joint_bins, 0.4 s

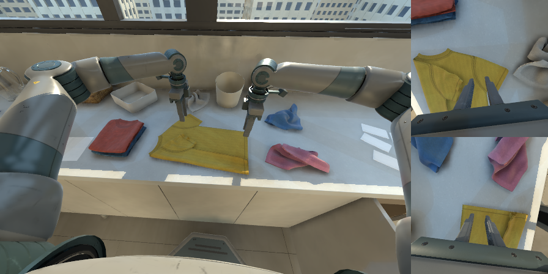R joints 97 32 -96 103 95 -87 -15, 595 -132 73, 0 0 -100, -100 8 0, 33. L joints 95 32 -94 88 94 -88 -38, 668 176 72, 0 0 -100, 100 -8 0, 33. Torso joints 664. Base. Head 6 47. Camera 135 8 518, 67 7 -74, 10 -99 0

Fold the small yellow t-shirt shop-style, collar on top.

127 127 126 120 127 130 122 60 126 122 128 112 127 129 119 66 128 128 128 128 128 128
